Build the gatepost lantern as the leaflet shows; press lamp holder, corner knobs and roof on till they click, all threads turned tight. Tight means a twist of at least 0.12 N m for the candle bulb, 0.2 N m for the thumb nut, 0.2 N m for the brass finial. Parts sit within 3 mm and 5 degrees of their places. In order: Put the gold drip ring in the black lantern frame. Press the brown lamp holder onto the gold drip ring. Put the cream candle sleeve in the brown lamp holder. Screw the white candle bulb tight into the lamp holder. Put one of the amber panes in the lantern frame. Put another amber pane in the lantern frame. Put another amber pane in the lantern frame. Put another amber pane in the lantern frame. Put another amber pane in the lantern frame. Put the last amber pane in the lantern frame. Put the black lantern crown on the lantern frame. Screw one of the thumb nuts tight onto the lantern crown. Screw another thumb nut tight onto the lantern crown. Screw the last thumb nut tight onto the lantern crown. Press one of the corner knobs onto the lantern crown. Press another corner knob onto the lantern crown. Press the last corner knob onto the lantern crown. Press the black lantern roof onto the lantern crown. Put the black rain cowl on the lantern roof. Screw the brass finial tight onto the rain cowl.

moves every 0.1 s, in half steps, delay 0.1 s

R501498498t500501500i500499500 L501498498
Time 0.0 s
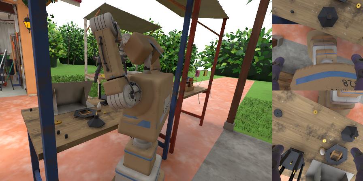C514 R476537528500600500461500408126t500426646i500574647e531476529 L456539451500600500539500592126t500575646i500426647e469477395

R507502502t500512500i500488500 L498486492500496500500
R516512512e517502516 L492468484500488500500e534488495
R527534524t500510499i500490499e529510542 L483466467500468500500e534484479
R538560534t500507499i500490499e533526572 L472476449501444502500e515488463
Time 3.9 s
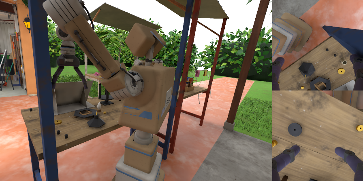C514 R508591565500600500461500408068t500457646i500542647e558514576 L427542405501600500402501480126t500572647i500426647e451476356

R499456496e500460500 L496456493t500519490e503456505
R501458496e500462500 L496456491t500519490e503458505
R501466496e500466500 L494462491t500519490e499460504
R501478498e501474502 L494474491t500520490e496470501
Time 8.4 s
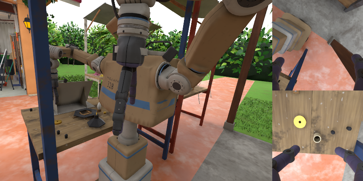C514 R376583452500600500574500432068t500457646i500542647e384503503 L501532319500600500486500401126t500575646i500426647e555464326

R472590561
R477596562501502502500
R483592552
R489578536
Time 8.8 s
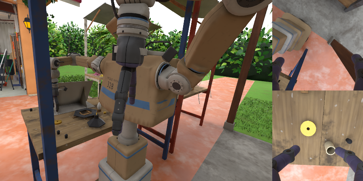C514 R370602464501600500573499432068t500457646i500542647e387517510 L500532319500600500486500401126t500575646i500426647e555464326

R493562522
R497546511
R499532504e494504493
R502514501e497506497
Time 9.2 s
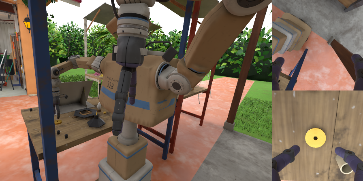C514 R367617469501600500573500432068t500457646i500542647e387520511 L500532319500600500486500401126t500575646i500426647e555464326

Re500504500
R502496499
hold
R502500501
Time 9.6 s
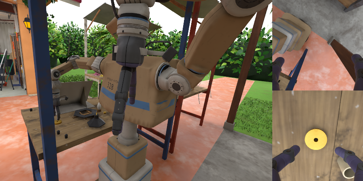C514 R367619469500600500573500431068t500457646i500542647e387521511 L500532319500600500486500401126t500575646i500426647e555464327

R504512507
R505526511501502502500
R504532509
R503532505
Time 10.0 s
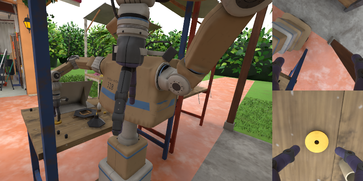C514 R367622470500600500572500431068t500457646i500542647e387522510 L500532319500600500486500401126t500575646i500426647e555464327

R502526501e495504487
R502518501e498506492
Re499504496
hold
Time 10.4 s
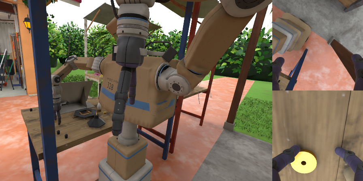C514 R368629471500600500572500431068t500457646i500542647e385522508 L500532319500600500486500401126t500575646i500426647e555464327

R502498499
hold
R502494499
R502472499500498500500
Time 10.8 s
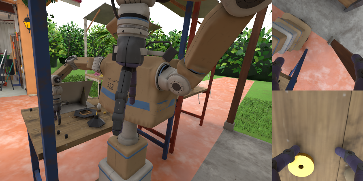C514 R368629471500600500572500431068t500457646i500542646e385523508 L500532319500600500486500401126t500575646i500426647e555464327

R498448499500492500500
R481434497500480500500
R462438496500470500500
R447460495502470499500e484494479 Le496500499
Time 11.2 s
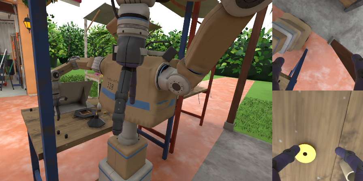C514 R364619471500600499579500439068t500457646i500542647e387522511 L501532319500600500486500401126t500575646i500426647e555464327

R447488495502476499500
R466508496502484499500
R483514498
R498510501
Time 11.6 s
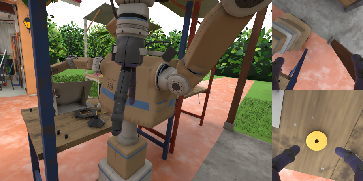C514 R355617469500600500588500452068t500457646i500542647e384522506 L500532319500600500486500401126t500575646i500426647e555464327

hold
hold
hold
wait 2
R502514501
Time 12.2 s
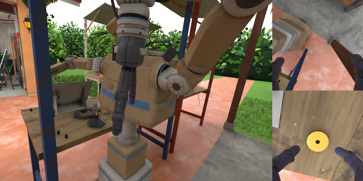C514 R354619470500600500587500452068t500457646i500542647e384522506 L500532319500600500486500401126t500575646i500426647e555464327

R502530501
R502536499
R502534499498500501500
R502524501
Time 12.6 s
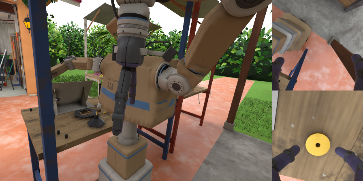C514 R354624470500600500588500452068t500457646i500542647e382523503 L500532319500600500486500401126t500575646i500426647e555464327

R504516501
R504508501
hold
hold
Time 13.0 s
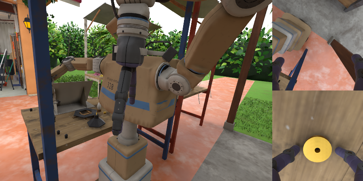C514 R354629470500600500588500452068t500457646i500542646e382524502 L500532319500600500486500401126t500575646i500426647e555464327

R502496499t500505500i500495500
R502494499
Rt500505500i500495500
R502498499i500496500
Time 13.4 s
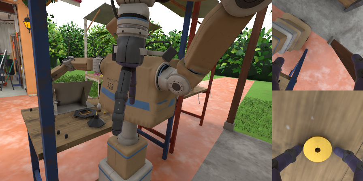C514 R354629470500600500587500452060t500462646i500538646e382524502 L500532319500600500486500401126t500575646i500426647e555464327

R502500499t500507499i500490499
Rt500505500i500495500
R502498501t500505500i500495500
Rt500502500
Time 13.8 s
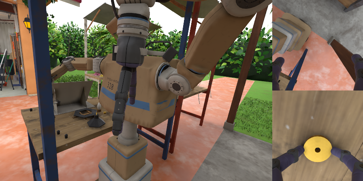C514 R354629469500600499587500452050t500467646i500533646e382524502 L500532319500600500486500401126t500575646i500426647e555464327

Rt500506499i500490499
R502500501t500510498i500484497
Ri500483496
Rt500511497i500482496
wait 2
Rt500511498
R502496501
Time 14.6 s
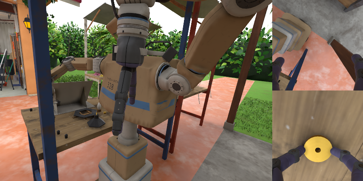C514 R354629469500600499588499452047t500468646i500532646e382524502 L500532319500600500486500401126t500575646i500426647e555464327

R502492501
R502484499
R504462499
R509440504
R525416516500506500500
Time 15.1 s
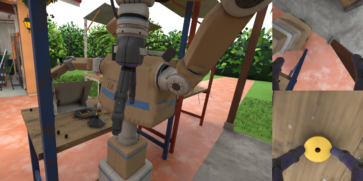C514 R354626470500600499588500452047t500468646i500532646e383523504 L500532319500600500486500401126t500575646i500426647e555464327

R540402525499510498500
R540426525501510498500
R530454519502508499500
R524470514501506498500
